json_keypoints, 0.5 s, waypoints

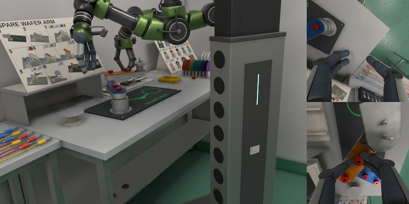R 341 311 162, 0 0 -100, -83 -56 0, 16, tips 0 -17 145, 12 14 146, -12 19 146. L 81 540 232, 0 0 -100, -85 52 0, 40, tips 0 29 146, 12 -28 146, -12 -28 146. Base. Camera -924 743 403, 87 -39 -30, -42 -90 -6
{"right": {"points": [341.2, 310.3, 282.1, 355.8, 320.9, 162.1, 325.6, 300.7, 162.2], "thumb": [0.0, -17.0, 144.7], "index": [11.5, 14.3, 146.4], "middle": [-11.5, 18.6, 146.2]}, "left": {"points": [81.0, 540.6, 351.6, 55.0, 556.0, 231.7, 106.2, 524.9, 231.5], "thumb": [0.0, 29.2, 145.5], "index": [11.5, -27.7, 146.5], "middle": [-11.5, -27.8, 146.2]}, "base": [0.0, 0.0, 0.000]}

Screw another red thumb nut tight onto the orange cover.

{"right": {"points": [339.0, 308.2, 281.8, 347.6, 303.4, 161.7, 329.7, 313.4, 161.8], "thumb": [0.0, -8.7, 141.8], "index": [11.5, 7.8, 144.3], "middle": [-11.5, 11.0, 144.1]}, "left": {"points": [80.8, 540.9, 351.4, 54.7, 556.4, 231.5, 106.0, 525.2, 231.3], "thumb": [0.0, 28.6, 145.4], "index": [11.5, -27.8, 146.4], "middle": [-11.5, -28.0, 146.2]}, "base": [0.0, 0.1, 0.000]}
